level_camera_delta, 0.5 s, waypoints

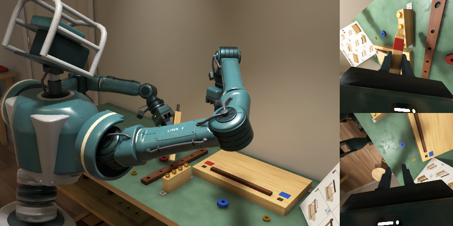R 172 432 1023, 0 100 -1, 83 1 55, 29. L 26 593 1259, 50 73 -46, -25 63 73, 25. Base. Camera 764, 1 36 93, 100 -2 0

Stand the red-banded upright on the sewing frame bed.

R500500500 L578485511544560469475 B500500500
